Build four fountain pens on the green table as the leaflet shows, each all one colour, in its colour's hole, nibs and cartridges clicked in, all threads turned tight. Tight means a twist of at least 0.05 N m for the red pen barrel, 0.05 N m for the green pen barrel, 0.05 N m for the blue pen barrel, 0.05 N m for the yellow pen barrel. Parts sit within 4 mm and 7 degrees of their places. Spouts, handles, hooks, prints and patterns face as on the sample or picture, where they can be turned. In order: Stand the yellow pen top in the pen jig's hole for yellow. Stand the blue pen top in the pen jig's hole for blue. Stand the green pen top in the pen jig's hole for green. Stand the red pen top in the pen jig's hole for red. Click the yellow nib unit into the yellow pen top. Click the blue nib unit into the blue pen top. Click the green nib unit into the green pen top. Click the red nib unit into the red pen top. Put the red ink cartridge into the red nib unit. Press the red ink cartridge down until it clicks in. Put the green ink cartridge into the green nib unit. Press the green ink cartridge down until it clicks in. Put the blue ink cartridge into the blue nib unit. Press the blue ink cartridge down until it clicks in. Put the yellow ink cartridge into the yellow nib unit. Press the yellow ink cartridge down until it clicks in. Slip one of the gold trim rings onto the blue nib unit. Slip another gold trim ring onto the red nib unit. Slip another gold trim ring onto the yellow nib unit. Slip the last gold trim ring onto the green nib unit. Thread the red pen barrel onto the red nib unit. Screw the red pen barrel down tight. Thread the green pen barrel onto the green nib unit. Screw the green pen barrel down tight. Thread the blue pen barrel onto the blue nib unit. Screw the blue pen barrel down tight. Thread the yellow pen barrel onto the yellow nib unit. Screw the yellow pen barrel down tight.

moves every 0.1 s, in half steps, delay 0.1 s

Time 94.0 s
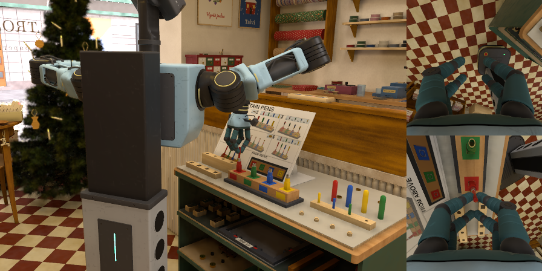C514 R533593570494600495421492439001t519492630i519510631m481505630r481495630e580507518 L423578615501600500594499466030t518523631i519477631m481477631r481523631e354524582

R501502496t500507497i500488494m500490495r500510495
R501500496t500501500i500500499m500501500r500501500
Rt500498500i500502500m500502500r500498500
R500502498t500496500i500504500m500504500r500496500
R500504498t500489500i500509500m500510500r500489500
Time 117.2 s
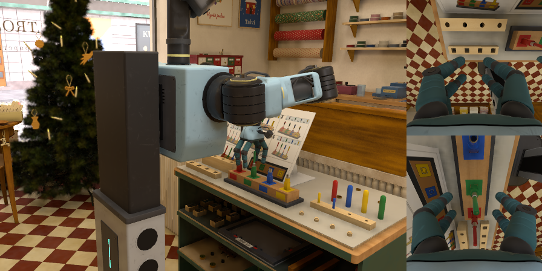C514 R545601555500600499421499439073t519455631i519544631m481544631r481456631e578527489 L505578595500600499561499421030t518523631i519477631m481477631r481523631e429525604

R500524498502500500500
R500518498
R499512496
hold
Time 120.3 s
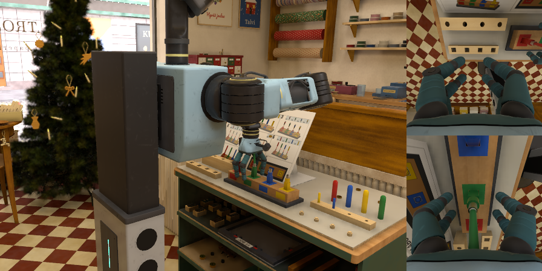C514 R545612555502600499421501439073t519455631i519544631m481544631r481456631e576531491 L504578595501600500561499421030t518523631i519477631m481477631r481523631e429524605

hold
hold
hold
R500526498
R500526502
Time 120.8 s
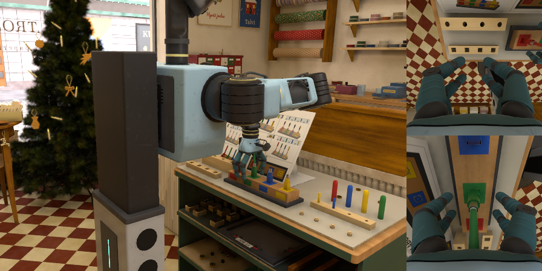C514 R544611556502600499421501439073t519455631i519544631m481544631r481456631e576531492 L504578595501600500561499421030t518523631i519477631m481477631r481523631e429524605

R500526502
R500526502
R500526500
hold
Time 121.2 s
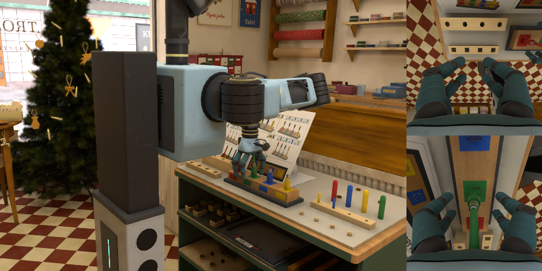C514 R544612557502600499421501439073t519455631i519544631m481544631r481456631e575531492 L504578595501600500561499421030t518523631i519477631m481477631r481523631e429524605

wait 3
R505526495
R507526495
R507526493
hold
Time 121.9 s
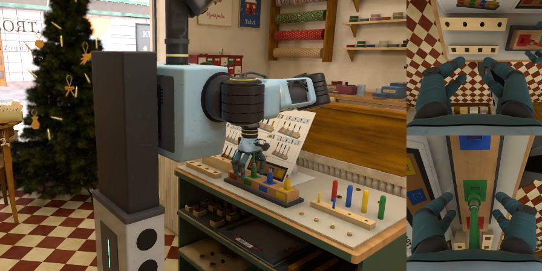C514 R544612557502600499421501439073t519455631i519544631m481544631r481456631e575531492 L504578595501600500561499421030t518523631i519477631m481477631r481523631e429524605

hold
hold
hold
R505526497
hold
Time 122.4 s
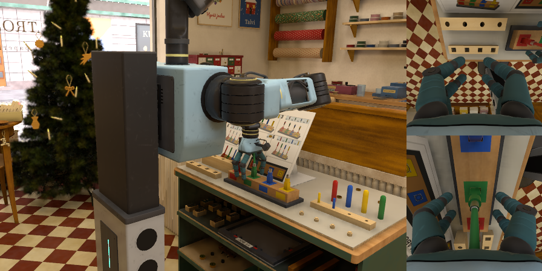C514 R545612557502600499421501439073t519455631i519544631m481544631r481456631e575531492 L504578595501600500561499421030t518523631i519477631m481477631r481523631e429524605

R507526495
hold
hold
hold
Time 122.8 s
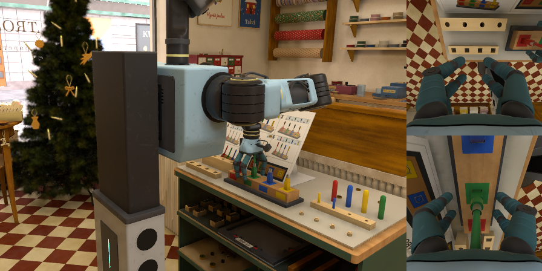C514 R545612556501600499421501439073t519455631i519544631m481544631r481456631e576532492 L505578595500600499561499421030t518523631i519477631m481477631r481523631e429524605

hold
hold
R501492496t500512500i500489500m500489500r500512500
R501466496m500488500
R501452496t500512500i500489500m500489500r500512500
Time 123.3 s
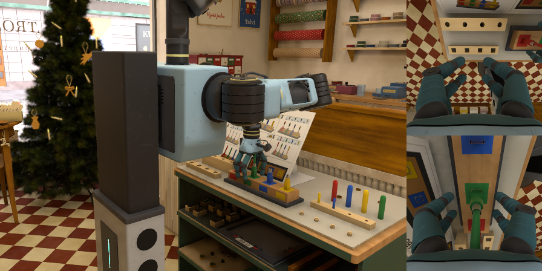C514 R545611556501600499421500439059t519464631i519539632m481539631r481463631e576531491 L505578595500600499561499421030t518523631i519477631m481477631r481523631e429525604

R500442498t500512500i500503500m500503500r500512500
R497430495t500512500r500512500
R499412496t500508500i500502500m500502500r500509500
R501400496t500502499i500487499m500487499r500505499
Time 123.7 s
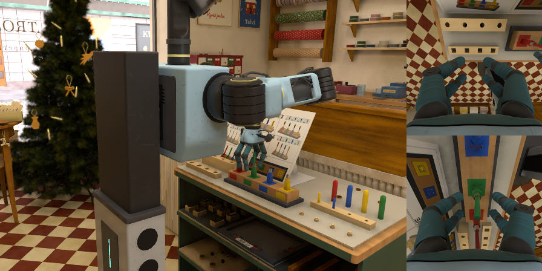C514 R545599556500600500421501439047t519477631i519540632m481540632r481475631e577525489 L505578595500600499561499421030t518523631i519477631m481477631r481523631e429525604

R505402493500504500500t500504500i500496500m500496500r500505500
R519426483500512500500i500488500m500488500
R538454465500526500500t500503500i500488500m500488500r500503500
R565478441498544502500i500487500
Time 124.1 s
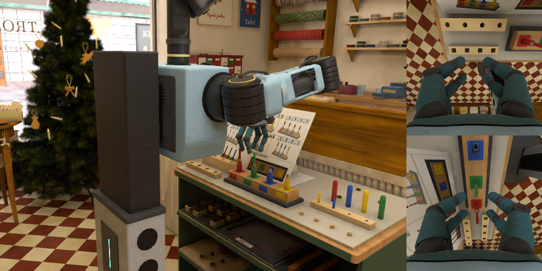C514 R548586554500600501417501444031t519480631i519528632m481527632r481480631e579519485 L505578595500600499561499421030t518523631i519477631m481477631r481523631e429524604

R591492419498560502500t500506498i500492498m500492498r500509497
R612498402498574500500t499500500i500496500m500496500r500501500e549486388
R624500391500582500500t500499501e546490371
R631500384500586500500t500497501r500496501e537494364
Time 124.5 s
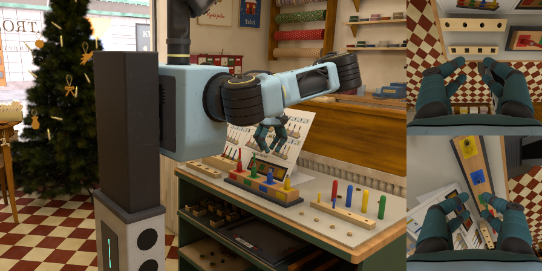C514 R565585540500600501402500480022t518482631i519520631m481520631r481483631e587516467 L505578595500600499561499421030t518523631i519477631m481477631r481523631e429524604

R631500380498588500500e526502364
R632500378498588500500e514506367
R630502378498588500500e503508373
R623508383498582500500
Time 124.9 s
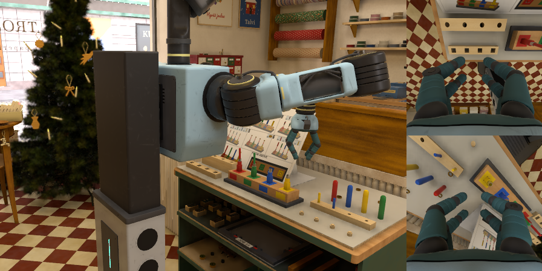C514 R587584520500600501405499530023t519480631i519520632m481519631r481480631e591517444 L505578595500600499561499421030t518523631i519477631m481477631r481523631e429525604

R609516393498572500500
R583542415498556500500
R560568440498540500500
R533594467498524498500
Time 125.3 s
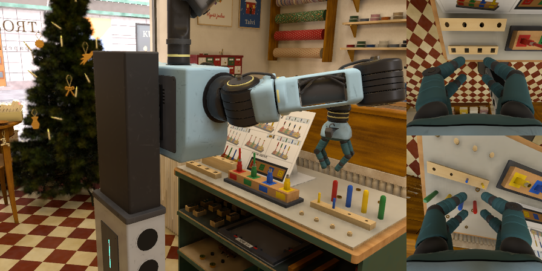C514 R603590505499600501421499562023t519480631i519519632m481519631r481480631e590521430 L505578595500600499561499421030t518523631i519477631m481477631r481523631e429525604

R515604484
R503600494
R498586498
R498564498
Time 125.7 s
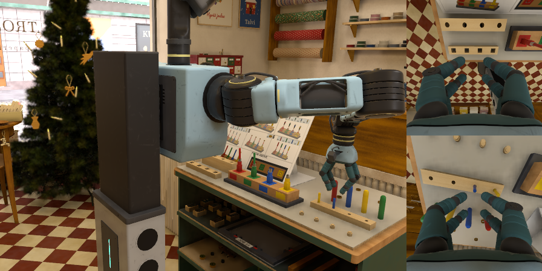C514 R605607503500600500424500566023t519480631i519520632m481519631r481480631e591527432 L505578595500600499561499421030t518523631i519477631m481477631r481523631e429525604

R498544498
R498526498
R498516500e502498512
R498508500e501496506
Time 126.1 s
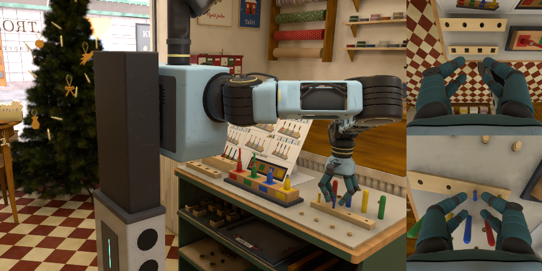C514 R605613503500600500424500565023t519480631i519520632m481519631r481480631e591529433 L505578595500600500561499421030t518523631i519477631m481477631r481523631e429525604

R498504500500500500500
hold
hold
hold
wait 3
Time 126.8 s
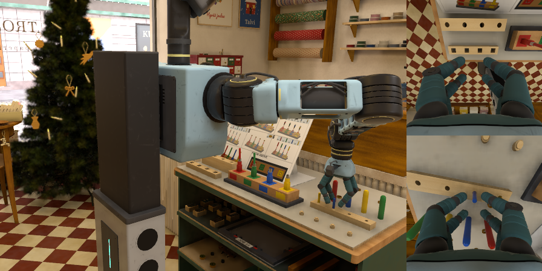C514 R605614503500600500424500565023t519480631i519520632m481519631r481480631e591529434 L505578595500600499561499421030t518523631i519477631m481477631r481523631e429525604

R498498500
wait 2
R500498500t500505500i500494500m500494500r500505500
R500498502
Rt500505500i500494500m500494500r500505500
Rt500505500i500494500m500494500r500505500
Rt500505500i500494500m500494500r500505500
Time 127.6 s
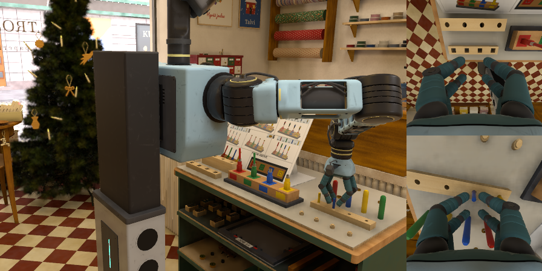C514 R605614504500600500424500565013t519485631i519514632m481514631r481484631e591529434 L505578595500600499561499421030t518523631i519477631m481477631r481523631e429525604

R500500498t500505500i500494500m500494500r500505500
Rt500505500i500494500m500494500r500505500
Rt500500499i500499499m500495500r500505500
Rr500505500
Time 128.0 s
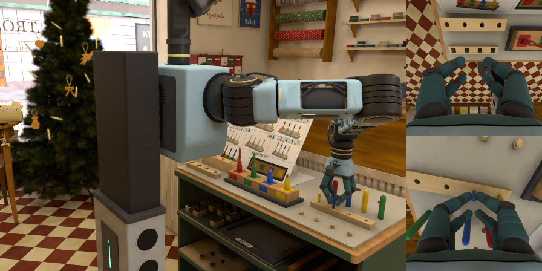C514 R605614504500600500424500565004t519490632i519510633m481507632r481490631e591529434 L505578595500600499561499421030t518523631i519477631m481477631r481523631e429525604

Rt500502499i500496498r500503500
R498494500t500504499i500494498m500497498r500502499
R498490500
R498486498
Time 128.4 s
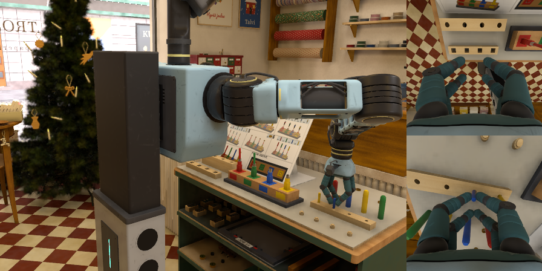C514 R605613504500600500424500565004t519489631i519509632m481506632r481492631e591528434 L505578595500600499561499421030t518523631i519477631m481477631r481523631e429525604

R498486498
hold
hold
hold
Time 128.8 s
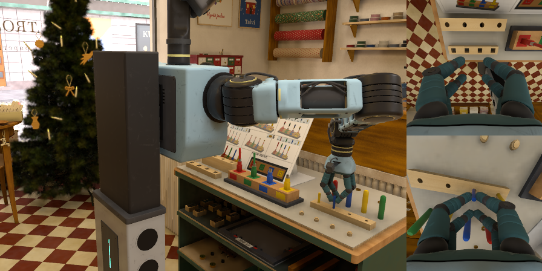C514 R605611504500600500424500566004t519490631i519509632m481506631r481492631e591528434 L505578595500600499561499421030t518523631i519477631m481477631r481523631e429525604

hold
R498484498
R498468498
R498438498
R498414500
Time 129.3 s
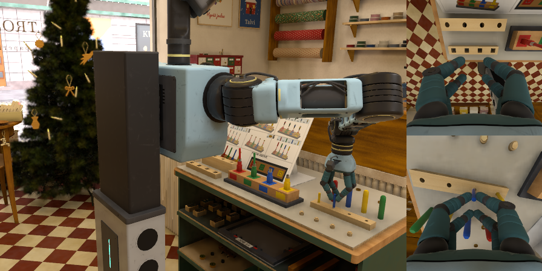C514 R605608503500600500424500565004t519490631i519509632m481506631r481492631e591526432 L505578595500600499561499421030t518523631i519477631m481477631r481523631e429525604

R491394505500496500500
R482388513500490500500
R463400531500478500500
R440420550500464502500e502464541
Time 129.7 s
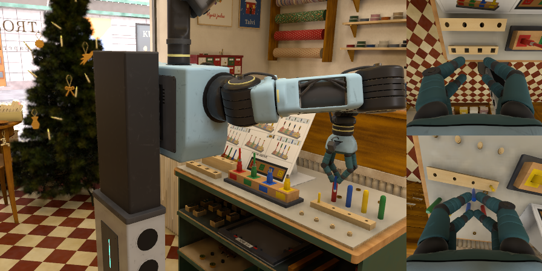C514 R603591505500600501422500563004t519490631i519509632m481506631r481492631e590521431 L505578595500600499561499421030t518523631i519477631m481477631r481523631e429525604

R412450572498448502500e506468570
R389474591498436500500e506474592
R372490600500428500500e502478609
R365496603502424500500
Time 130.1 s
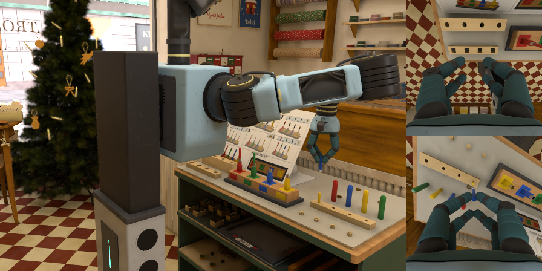C514 R589583517501600499407501537004t519490631i519509632m481506631r481492631e591516444 L505578595500600500561500421030t518523631i519477631m481477631r481523631e429524604

R368498599502424502500
R375500594502428502500
R393502579502438502500
R416506560502452502500
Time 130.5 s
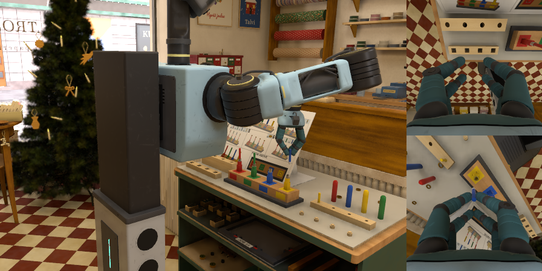C514 R567583534501600499400500495004t519490631i519509632m481506631r481492631e588515464 L505578595500600500561499421030t518523631i519477631m481477631r481523631e429525604

R448510537502470500500
R473514518502484500500
R489514506
R496512501
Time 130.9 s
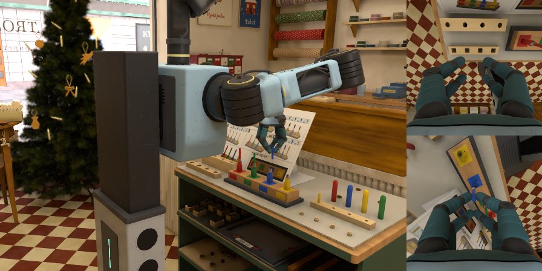C514 R558584541500600500403500477004t519490631i519509632m481506631r481492631e586516471 L505578595500600499561499421030t518523631i519477631m481477631r481523631e429525604

hold
hold
hold
hold
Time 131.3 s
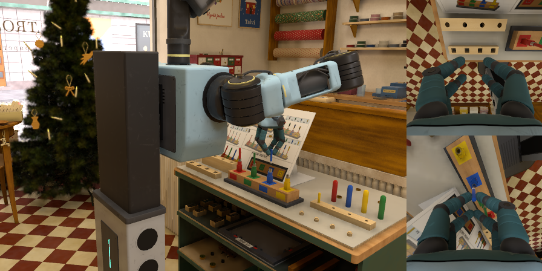C514 R558586541500600500403500477004t519490631i519509632m481506631r481492631e586516471 L505578595500600499561499421030t518523631i519477631m481477631r481523631e429525604

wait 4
R499500496
hold
hold
hold
R501506496499498504500t500505499i500493498m500495498r500504498
R501512496501498506500t500507498i500490497m500492497r500507497
R501518494i500489496
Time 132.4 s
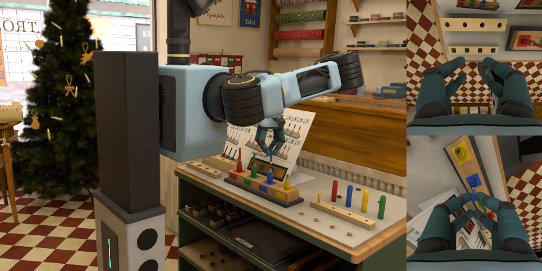C514 R558587541499600500403499476003t519490631i519509632m481505631r481492631e586517471 L505578595500600499561499421030t518523631i519477631m481477631r481523631e429525604

R499520496501500504500m500492496
R499520496r500507497
R498518498
R500514498
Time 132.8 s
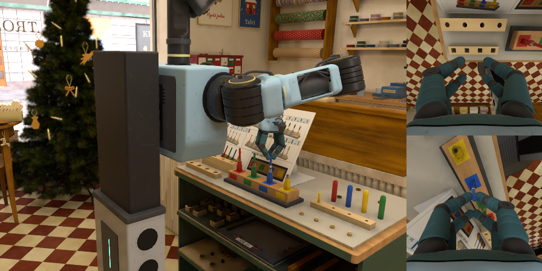C514 R558590541497600500403497476003t519490631i519509632m481504631r481492631e587519471 L505578595500600499561499421030t518523631i519477631m481477631r481523631e429525604

R500510498
R501506496
hold
hold
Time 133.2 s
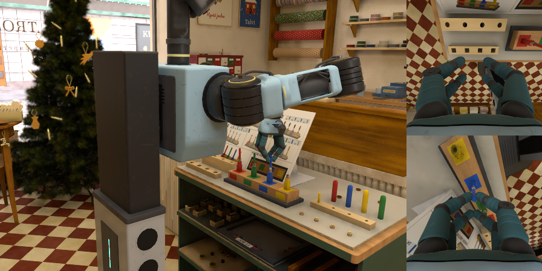C514 R558591541497600500403497476002t519490631i519509632m481504631r481492631e587520471 L505578595500600499561499421030t518523631i519477631m481477631r481523631e429525604

R500502498500500500500
hold
hold
R496504497500484500500t500510495i500483492m500487493r500513494
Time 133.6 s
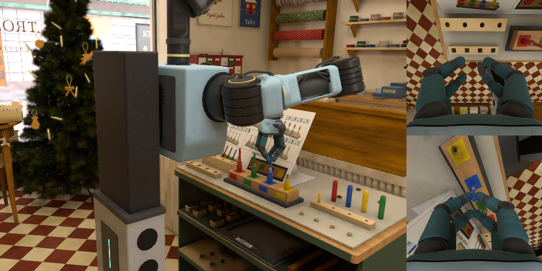C514 R558591541497600500403497476002t519490631i519509632m481504631r481492631e587520471 L505578595500600499561499421030t518523631i519477631m481477631r481523631e429525604

R495508495500468500500t500515492i500476487m500480488r500520489
R493510495500456500500t500515492i500475486m500479488r500521488
R493510495502454500500
R493508495502452500500t500514494
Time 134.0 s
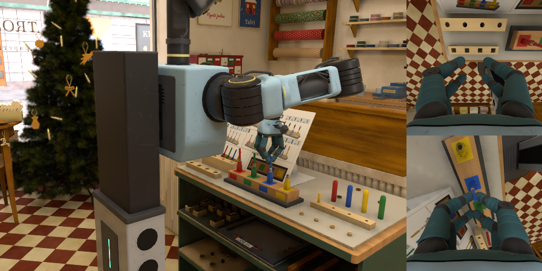C514 R557592541497600499410497457001t519492630i519509632m481504630r481493630e587521472 L505578595500600499561499421030t518523631i519477631m481477631r481523631e429525604

R493508493502454500500t500513494
R497508493500466500500
hold
hold
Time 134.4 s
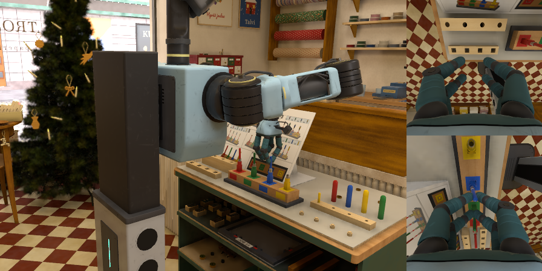C514 R556592540497600499420497440001t519492630i519509632m481504630r481493630e587521472 L505578595500600499561499421030t518523631i519477631m481477631r481523631e429524604

hold
hold
R502504498
R504504499
hold
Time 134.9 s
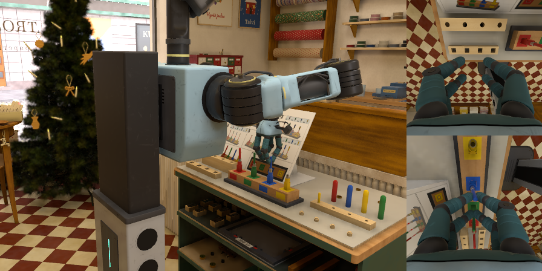C514 R556592540498600498421497439001t519492630i519509632m481504630r481493630e587521472 L505578595500600499561499421030t518523631i519477631m481477631r481523631e429525604

hold
hold
R502502498t500510496i500480490m500484491r500515492
R502500498t500503499i500493498m500495498r500505498
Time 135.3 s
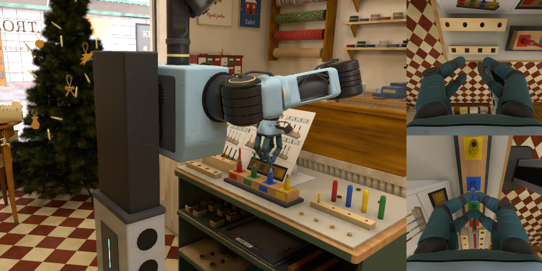C514 R557592540497600498421497439001t519492630i519509632m481504630r481493630e587521472 L505578595500600499561499421030t518523631i519477631m481477631r481523631e429525604

Rt500499500i500501500m500501500r500499500
Rt500497500i500503500m500503500r500497500
R501504496t500495500i500505500m500505500r500495500
R499506496t500482500i500518498m500519500r500484500
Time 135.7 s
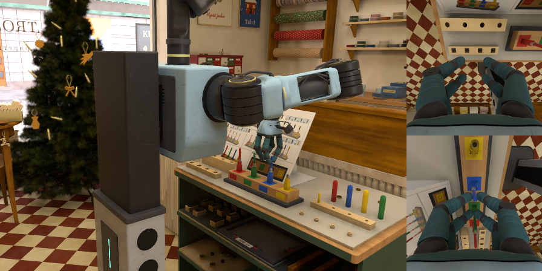C514 R557593540497600498421497439008t519488630i519512632m481507631r481490631e587521472 L505578595500600499561499421030t518523631i519477631m481477631r481523631e429525604

R499512496t500472500i500528498m500530500r500473500
R498516498502500498500t500471500i500530498m500534500r500469500
R498524498i500520499
R498528498
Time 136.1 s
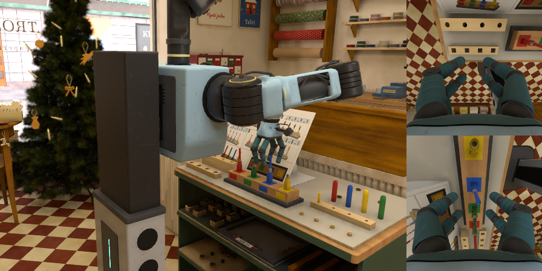C514 R557595540498600499421498439066t519458631i519541631m481539631r481461631e587523472 L505578595500600499561499421030t518523631i519477631m481477631r481523631e429525604

R498530498i500504500
R499532496500500498500
R499532496e497504510
R499530496503500496500r500499500e497506510
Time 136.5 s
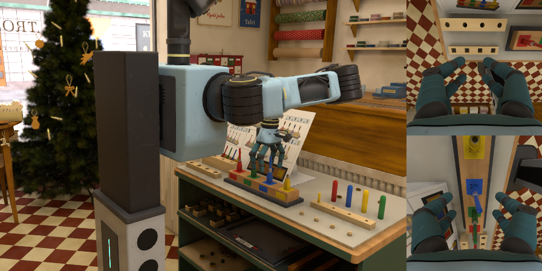C514 R557601540499600499421498439073t519455631i519544631m481544631r481456631e587525473 L505578595500600499561499421030t518523631i519477631m481477631r481523631e429525604

R498526498
R498524498
R500518498
R500514498
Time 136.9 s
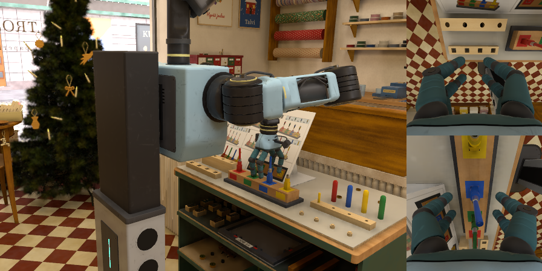C514 R557605540500600500421500439073t519455631i519544631m481544631r481456631e587526474 L505578595500600499561499421030t518523631i519477631m481477631r481523631e429524604

hold
hold
hold
hold
R497508491
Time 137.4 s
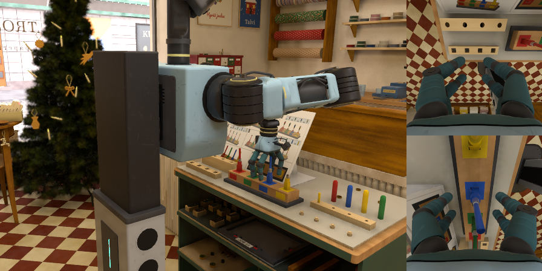C514 R557606540500600500421500439073t519455631i519544631m481544631r481456631e587526474 L505578595500600499561499421030t518523631i519477631m481477631r481523631e429524604

R494516487
R494522487
R495522491
R499516496
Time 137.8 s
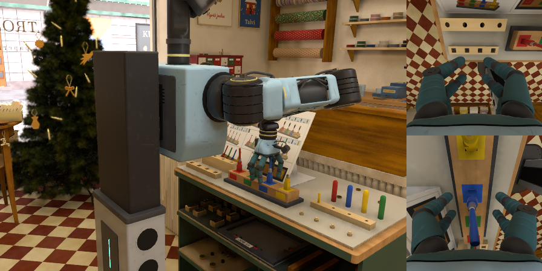C514 R556609539500600500421500439073t519455631i519544631m481544631r481456631e587528474 L505578595500600499561499421030t518523631i519477631m481477631r481523631e429524604

R500510498
R500504500
R502504502
R501502504
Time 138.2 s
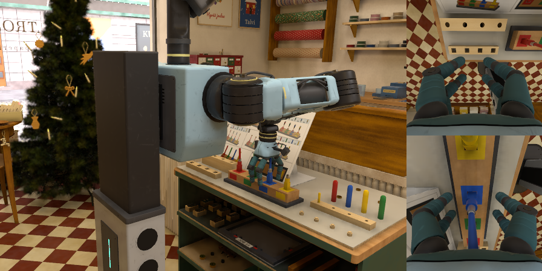C514 R556610539500600500421500439073t519455631i519544631m481544631r481456631e587528474 L505578595500600499561499421030t518523631i519477631m481477631r481523631e429524604

R503504505
R502508502
R502514498
R501518496
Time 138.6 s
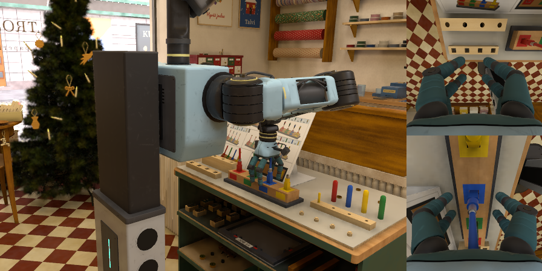C514 R556611540500600500421500439073t519455631i519544631m481544631r481456631e586529475 L505578595500600499561499421030t518523631i519477631m481477631r481523631e429524604

R501524496
R503526496
R503526496
R503526494
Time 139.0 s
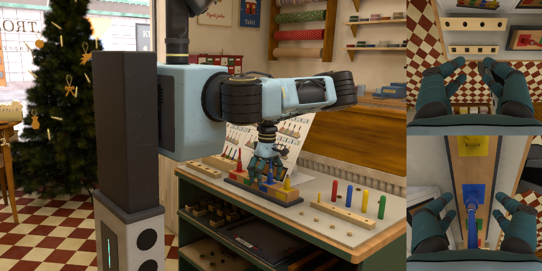C514 R556611540501600500421501439073t519455631i519544631m481544631r481456631e586529476 L504578595501600500561499421030t518523631i519477631m481477631r481523631e429524605

hold
R503518496
hold
hold
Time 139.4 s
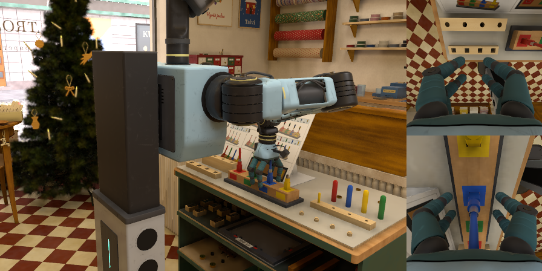C514 R556612540501600499421500439073t519455631i519544631m481544631r481456631e586530476 L505578595500600499561499421030t518523631i519477631m481477631r481523631e429524605

R501490496t500513500i500488500m500488500r500512500
R501466496
R500452498t500512500i500488500m500488500r500512500
R498446498t500512500i500488500m500488500r500512500
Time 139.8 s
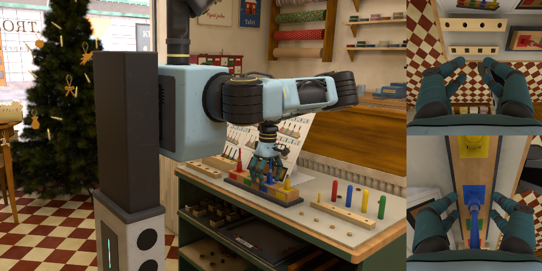C514 R557609540500600500421500439051t519467631i519534631m481534631r481466631e587528474 L505578595500600499561499421030t518523631i519477631m481477631r481523631e429525604

R498434498t500512500i500488500m500488500r500512500
R499420496t500510500i500488500m500488500r500512500
R500406498t500503499i500494499m500494499r500506499
R503404496500502500500t500503500i500496500m500496500r500504500
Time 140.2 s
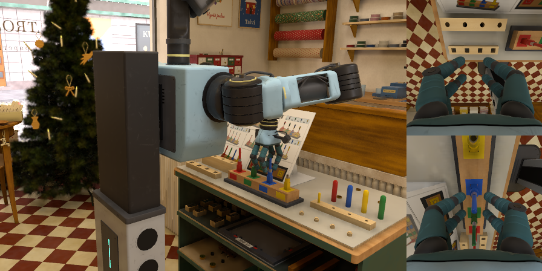C514 R556596540500600500421500439027t519479631i519522631m481522631r481478631e587522472 L505578595500600499561499421030t518523631i519477631m481477631r481523631e429524604

R511420492500512500500t500504499i500494498m500494498r500506498
R525444482500526500500t500510497i500486495m500486495r500514495
R547470469500548500500t500501500i500496499m500496499r500504499e511482455
R571486456500570500500t500497502i500503502m500503502r500497502e515488440
